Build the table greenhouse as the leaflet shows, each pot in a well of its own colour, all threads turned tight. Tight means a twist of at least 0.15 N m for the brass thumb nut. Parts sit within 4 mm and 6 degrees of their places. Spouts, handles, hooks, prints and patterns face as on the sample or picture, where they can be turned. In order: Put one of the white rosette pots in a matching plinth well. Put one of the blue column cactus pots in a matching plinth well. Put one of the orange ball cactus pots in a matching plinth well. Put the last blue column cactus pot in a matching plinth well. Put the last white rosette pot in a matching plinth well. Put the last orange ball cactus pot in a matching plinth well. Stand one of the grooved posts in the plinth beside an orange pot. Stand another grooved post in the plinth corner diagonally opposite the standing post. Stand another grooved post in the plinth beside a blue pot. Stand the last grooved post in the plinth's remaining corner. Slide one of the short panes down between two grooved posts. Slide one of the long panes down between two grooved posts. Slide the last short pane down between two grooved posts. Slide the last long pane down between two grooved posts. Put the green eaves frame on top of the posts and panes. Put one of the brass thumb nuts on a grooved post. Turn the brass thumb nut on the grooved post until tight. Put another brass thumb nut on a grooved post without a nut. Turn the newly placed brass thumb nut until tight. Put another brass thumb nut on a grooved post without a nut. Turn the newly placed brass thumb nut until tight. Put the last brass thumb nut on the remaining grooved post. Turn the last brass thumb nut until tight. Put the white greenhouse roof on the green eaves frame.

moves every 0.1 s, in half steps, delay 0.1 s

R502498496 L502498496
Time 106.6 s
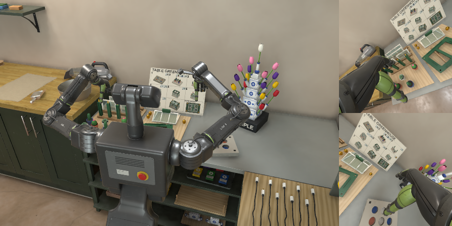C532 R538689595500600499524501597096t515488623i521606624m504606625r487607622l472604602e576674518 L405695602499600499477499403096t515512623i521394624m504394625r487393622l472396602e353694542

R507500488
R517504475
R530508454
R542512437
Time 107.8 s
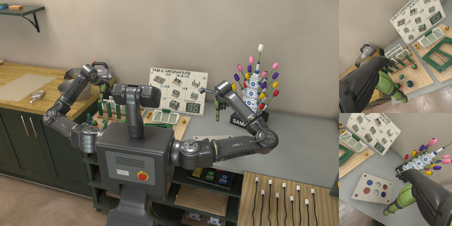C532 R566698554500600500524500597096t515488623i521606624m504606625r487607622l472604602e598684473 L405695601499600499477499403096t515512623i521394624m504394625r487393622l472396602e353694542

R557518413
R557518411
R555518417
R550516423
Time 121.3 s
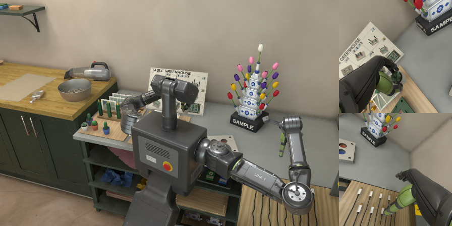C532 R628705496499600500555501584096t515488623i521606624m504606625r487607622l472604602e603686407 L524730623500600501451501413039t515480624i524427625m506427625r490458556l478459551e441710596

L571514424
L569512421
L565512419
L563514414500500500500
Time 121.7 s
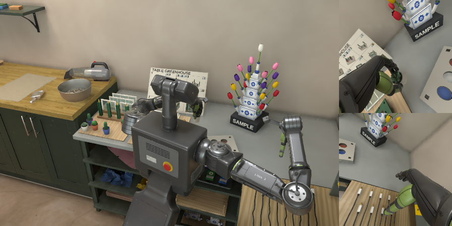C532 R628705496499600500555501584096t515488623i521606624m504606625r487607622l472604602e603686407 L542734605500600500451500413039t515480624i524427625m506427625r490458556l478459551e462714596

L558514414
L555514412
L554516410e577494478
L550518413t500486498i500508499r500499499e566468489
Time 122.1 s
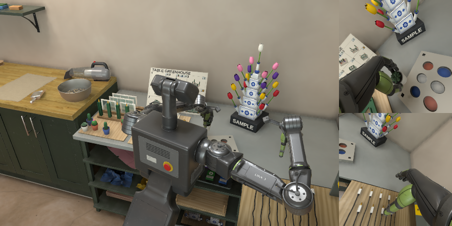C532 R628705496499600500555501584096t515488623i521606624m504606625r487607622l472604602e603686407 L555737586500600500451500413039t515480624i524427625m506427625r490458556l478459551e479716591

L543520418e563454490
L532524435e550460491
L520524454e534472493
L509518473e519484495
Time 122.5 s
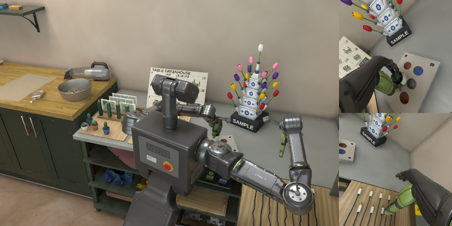C532 R628705496499600500555501584096t515488623i521606624m504606625r487607622l472604602e603686407 L564743570500600500451500413039t515481624i525428626m506427625r490457556l478459551e489708590

Le510492498
L498500499
L497498501
hold
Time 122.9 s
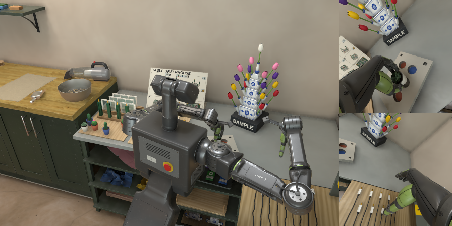C532 R628705496499600500555501584096t515488623i521606624m504606625r487607622l472604602e604686407 L565745568500600500451500413039t515481624i525428626m506427625r490457556l478459551e490707590

hold
hold
L494498499
hold
hold
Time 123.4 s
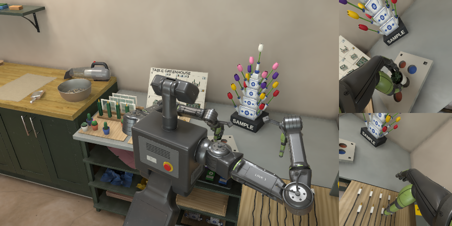C532 R628705496499600500555501584096t515488623i521606624m504606625r487607622l472604602e604686407 L565745568500600500451500413039t515481624i525428626m506427625r490457556l478459551e490707590

L496496498
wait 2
L494506499e499492502
L490520498t502485497e496486505
L492532499e497496503
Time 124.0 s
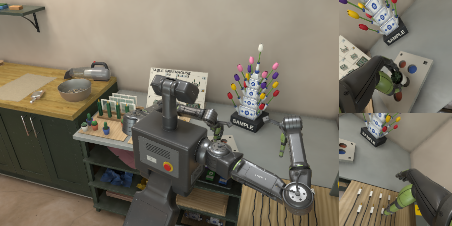C532 R628705496499600500555501584096t515488623i521606624m504606625r487607622l472604602e603686407 L564746568500600500451500413039t515481624i525428626m506427625r490457556l478459551e489705590

L494540499e496512498
L496538500
L498528499
L497516501
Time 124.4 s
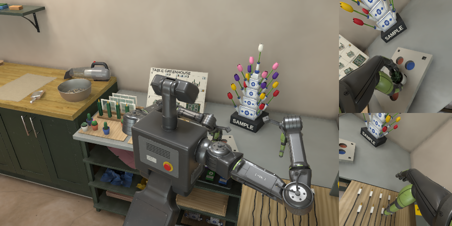C532 R628705496499600500555501584096t515488623i521606624m504606625r487607622l472604602e603686407 L563753567500600500451500413038t515481624i525428626m506427625r490457556l478459551e488708590

L498506499
hold
hold
L497494501
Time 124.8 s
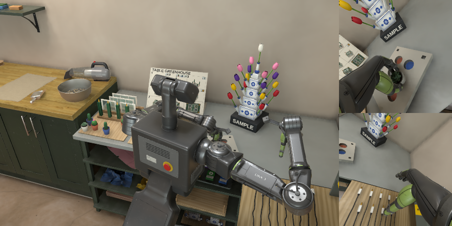C532 R628705496499600500555501584096t515488623i521606624m504606625r487607622l472604602e603686407 L563755567501600500451500413038t515480624i525428626m506427625r490457556l478459551e488709590

L496482500
L498468499
L498460499
L496464498
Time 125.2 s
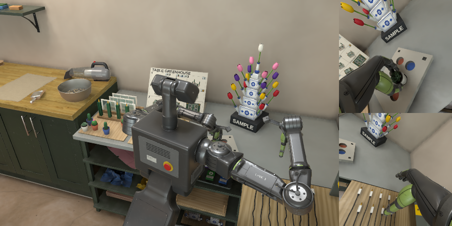C532 R628705496499600500555501584096t515488623i521606624m504606625r487607622l472604602e603686407 L563750568500600500451500413038t515480624i525428626m506427625r490457556l478459551e488706591

L496472498
L498484499
hold
hold
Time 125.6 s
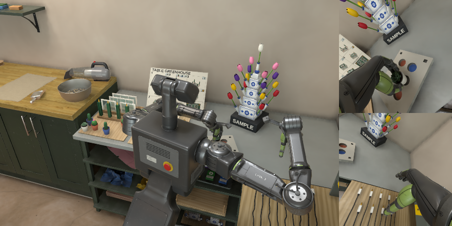C532 R628705496499600500555501584096t515488623i521606624m504606625r487607622l472604602e603686407 L563746567500600500451500413038t515480624i525428626m506427625r490457556l478459551e488705591

L497514501
L499532502e499512497
L499538502e499514497
L497532501e500514496
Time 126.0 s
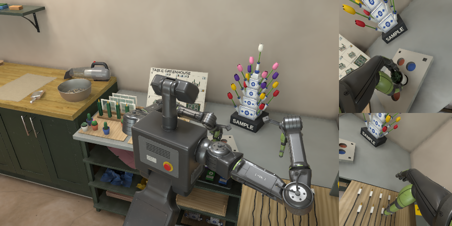C532 R628705496499600500555501584096t515488623i521606624m504606625r487607622l472604602e603686407 L564751568500600500451500413038t516480624i525428626m506427625r490457556l478459551e488706591

L496520500
hold
hold
hold
Lt501493499i499504499m500503499
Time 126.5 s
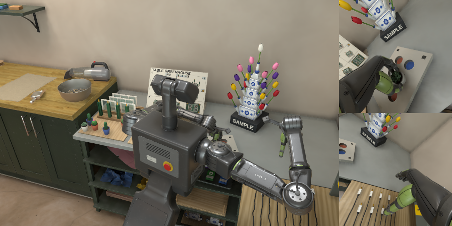C532 R628705496499600500555501584096t515488623i521606624m504606625r487607622l472604602e603686407 L563755568500600500451500413038t516480624i525428626m506427625r490457556l478459551e487708590

Lt501500500i500501500m500501500
Lt500502500i500498500m500498500
Lt500504500i500496500m500495500
Lt499508500i500489500m500490500r500501502l500501501
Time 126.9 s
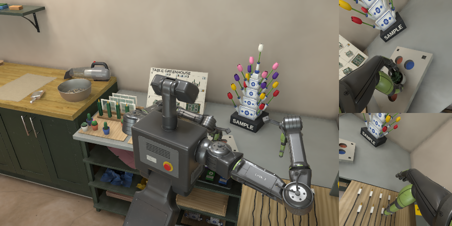C532 R628705496499600500555501584096t515488623i521606624m504606625r487607622l472604602e603686407 L563755568500600500451500413043t516483624i525426626m506425625r490457556l478459551e487708590

Lt499507500m500493500r500502506l501502505
Lt499504500i499495500r500501504l500501504
Lr500503504l500501503
L498490499t500499500r500501505l500500502
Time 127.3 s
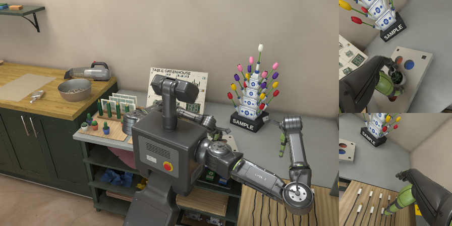C532 R628705496499600500555501584096t515488623i521606624m504606625r487607622l472604602e603686407 L563755568500600500451500413058t515490624i524417626m506418625r490459561l478460555e487708590

L497472501
L492450508r500499503l501500502
L485434524r500500502
L473430543500502500500l500500502
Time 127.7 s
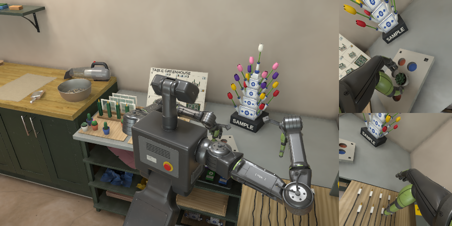C532 R628705496499600500555501584096t515488623i521606624m504606625r487607622l472604602e603686407 L563748569500600500451500413057t515489624i524417626m506418625r490460565l479461557e487706591

L462436564l500500502e449458528
L452452577500502500500e431468529
L447464584e419478526
L442474586500504500500e413484521
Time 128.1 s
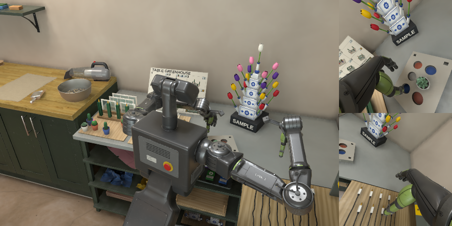C532 R628705496499600500555501584096t515488623i521606624m504606625r487607622l472604602e603686407 L553735586500600500450500414057t515489624i524417626m506418625r490460566l479461559e471697598

L440482585e410486516
L436488584499502497500
L434488583499502497500
L429492581500504500500
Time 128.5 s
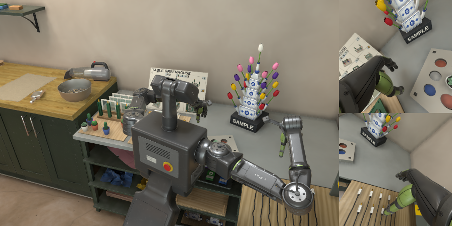C532 R628705496499600500555501584096t515488623i521606624m504606625r487607622l472604602e603686407 L540732604501600499447500415057t515489624i524417626m506418625r490460566l479461559e451696600

L427492575
L422492571500502500500
L418492570500504500500e418492483
L413492567e418486478
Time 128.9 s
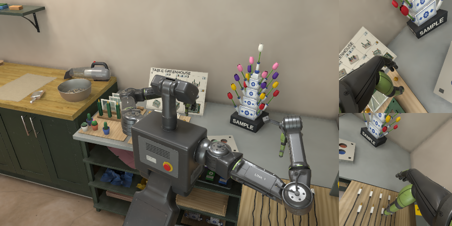C532 R628705496499600500555501584096t515488623i521606624m504606625r487607622l472604602e603686407 L523731620500600499445499416057t515489624i524417626m506418625r490460566l479461559e433695598

L409492561500504500500
L408492552500504500500
L403490548
L400490540500504500500
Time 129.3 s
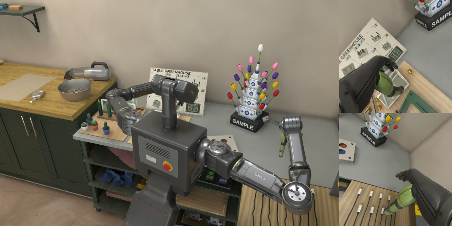C532 R628705496499600500555501584096t515488623i521606624m504606625r487607622l472604602e603686407 L506730631501600499443499418057t515489624i524417626m506418625r490460566l479461559e421693593

L397492532
L396492525502504501500
L394492518
L394492509500504500500
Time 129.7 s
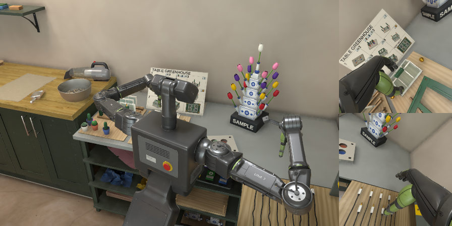C532 R628705496499600500555501584096t515488623i521606624m504606625r487607622l472604602e603686407 L484728638500600499441500419057t515489624i524417626m506418625r490460566l479461559e405691584

L395492501500504500500
L394492494500504500500
L394492488
L397492482500502500500
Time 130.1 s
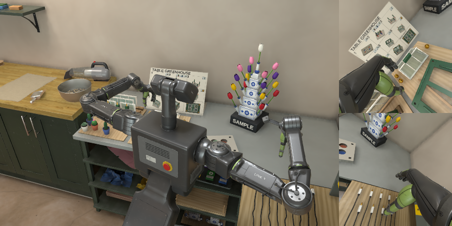C532 R628705496499600500555501584096t515488623i521606624m504606625r487607622l472604602e603686407 L458726637501600500439500421057t515489624i524417626m506418625r490460566l479461559e389686567

L397492476499504502500e456484429
L399492472499504502500
L401494467500504500500
L401496462
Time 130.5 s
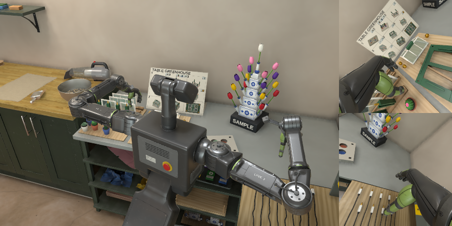C532 R628705496500600500555500584096t515488623i521606624m504606625r487607622l472604602e603686407 L435725631500600500437500423057t515489624i524417626m506418625r490460566l479461559e380682550

L405496457499502502500
L407498454499504502500
L407502452e485506428
L410512451500504500500
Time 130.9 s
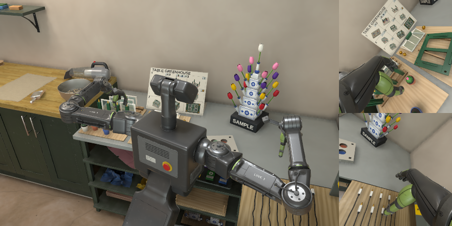C532 R628705496500600500555500584096t515488623i521606624m504606625r487607622l472604602e603686407 L415724621500600500435500424057t515489624i524417626m506418625r490460566l479461559e376681534

L413524450
L423538452
L442550462497502501500
L462556477
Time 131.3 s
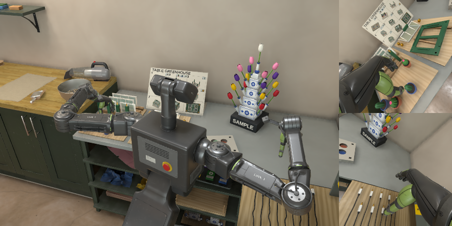C532 R627705496500600500555500584096t515488623i521606624m504606625r487607622l472604602e603686407 L399731612501600500434500425057t515489624i524417626m506418625r490460566l479461559e375683523

L481550490
L493534497
L500514500
hold
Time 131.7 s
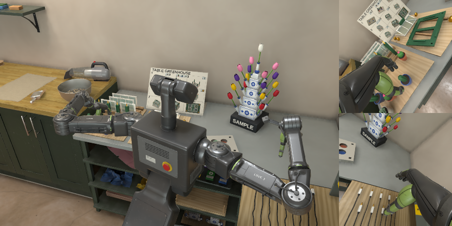C532 R627705496500600500555500584096t515488623i521606624m504606625r487607622l472604602e603686407 L395740609500600499434499425057t515489624i524417626m506418625r490460566l479461559e374686520

hold
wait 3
L506500502
hold
hold
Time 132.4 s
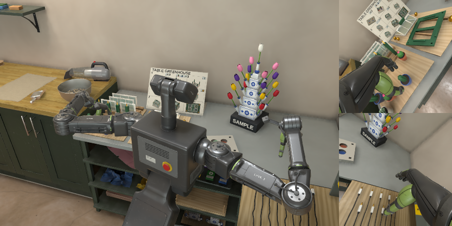C532 R627705496500600500555500584096t515488623i521606624m504606625r487607622l472604602e603686407 L396740609500600499434499425057t515489624i524417626m506418625r490460566l479461559e374686520

L501498503
hold
hold
L501510503
L503522503502500501500
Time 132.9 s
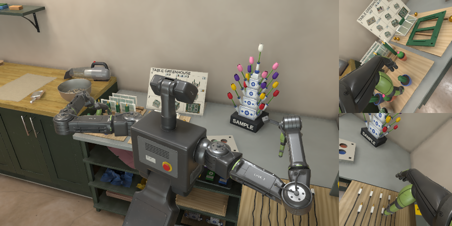C532 R627705496500600500555500584096t515488623i521606624m504606625r487607622l472604602e603686407 L396740609500600499434499425057t515489624i524417626m506418625r490460566l479461559e374686520

L502534505
L502544505
L502548505
L503546503
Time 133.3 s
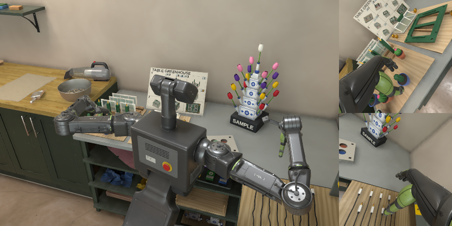C532 R627705496500600500555500584096t515488623i521606624m504606625r487607622l472604602e603686407 L396750610500600500434500425057t515489624i524417626m506418625r490460566l479461559e374688522

L501540503
L501532503
L502518501
hold
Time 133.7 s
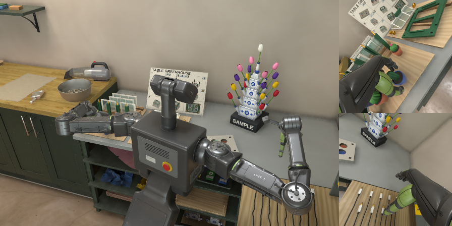C532 R627705496500600500555500584096t515488623i521606624m504606625r487607622l472604602e603686407 L396757610500600500434500425057t515489624i524417626m506418625r490460566l479461559e374689523

hold
Lt500497500i500503500m500503501
Lt500495500i500504500m500505501
Lt500495500i500504500m500505500
Lt500496500i500505500m500506500
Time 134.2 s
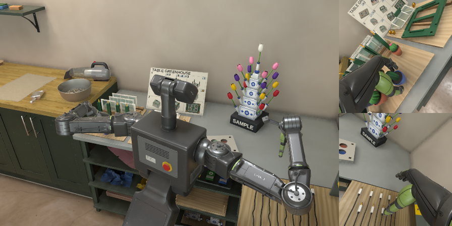C532 R627705496500600500555500584096t515488623i521606624m504606625r487607622l472604602e603686407 L396757610500600500434500425052t515486624i524420626m506420626r490460566l479461559e374690523

Lt500496500i500505500m500506500
Lt500496500i500506500m500505500
Lt500496500i500506500m500506500
Lt500501500i500503500m500501500
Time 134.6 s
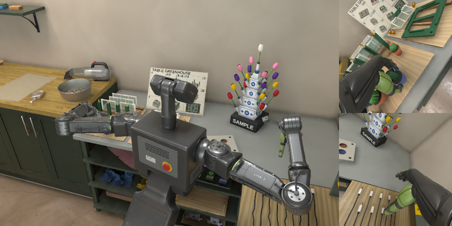C532 R627705496500600500555500584096t515488623i521606624m504606625r487607622l472604602e603686407 L396757610500600500434500425041t515482625i524426626m506427626r490460566l479461559e374690523

Lt500495499i500503499m500503499r500500499
Lt501488498i499504499m500504498r500500497l500500498
Lt501483497i499506499m500506498l501500497
L502484501i499507499m500506498r500500497
L502462501i499509498m500508498r500500497l501499498
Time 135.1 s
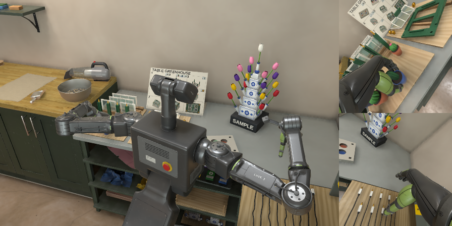C532 R627705496500600500555500584096t515488623i521606624m504606625r487607622l472604602e603686407 L396757610500600500434500425038t515481624i524427626m506429625r490460563l479461557e374689523

L502438501r500500497l500500498
L502420501t501485497r500500497l500500498
L513408505
L529404514r500499497l500499498
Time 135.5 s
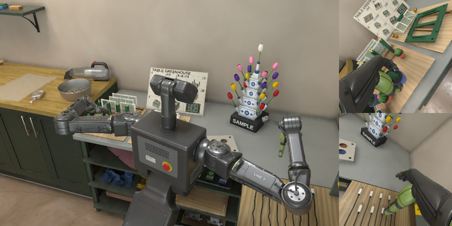C532 R627705496500600500555500584096t515488623i521606624m504606625r487607622l472604602e603686407 L396743610500600500434500425038t515481624i524428625m506429625r490460560l479460554e374685521

L554420527
L577442539e503490549
L592464545i499508499m500507498r499499498l500499498
L598480546
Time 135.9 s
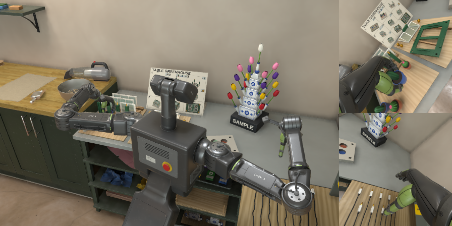C532 R627705496500600500555500584096t515488623i521606624m504606625r487607622l472604602e603686407 L406729616500600500434500425038t515481624i524428625m506429625r490459558l479459553e375682527

L599492544
L600498540r500498499
L604502538
L605504534502500501500
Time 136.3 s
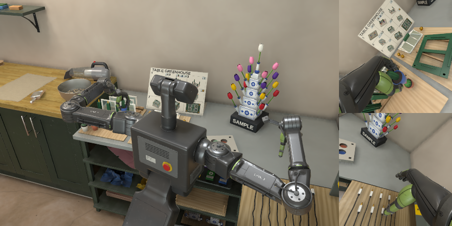C532 R627705496500600500555500584096t515488623i521606624m504606625r487607622l472604602e603686407 L430727626500600500434499425038t515481624i524428626m506429625r490458556l478458551e378681546

L607504530
L606504526
L605504519
L607504515
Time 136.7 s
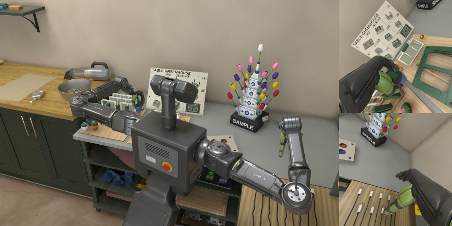C532 R628705496500600500555500584096t515488623i521606624m504606625r487607622l472604602e603686407 L453728632499600500433499425038t515481624i524428626m506429625r490457556l478458551e386685562

L607504509
L607502504
L606502497e557516566
L608504492e563512562
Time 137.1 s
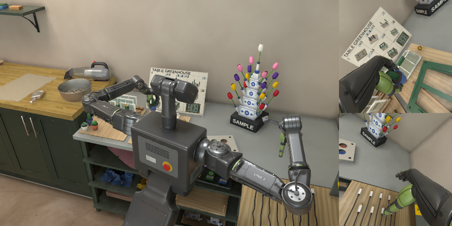C532 R628705496500600500555501584096t515488623i521606624m504606625r487607622l472604602e603686407 L476729634499600500434500425038t515481624i524428626m506429625r490457556l478458551e398690578

L606504486
L604504481
L602504474
L600504469
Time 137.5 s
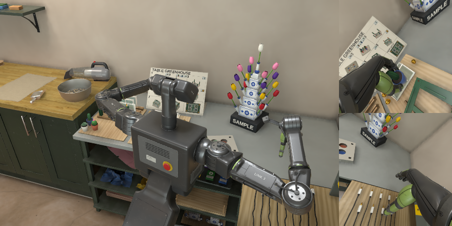C532 R628705496500600500555501584096t515488623i521606624m504606625r487607622l472604602e603685407 L499731631499600501433500425038t515481624i524428626m506429625r490457556l478458551e413693590

L598504464e577504539
L598504459e583504535
L596502454e585508530
L594504449e588508524
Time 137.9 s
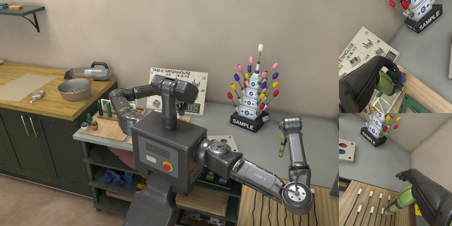C532 R628705496499600500555501584096t515488623i521606624m504606625r487607622l472604602e603686407 L521732622499600501433500425038t515481624i524428626m506429625r490457556l478458551e432695597

L587504444
L587504439
L584502436499500497500
L582502430
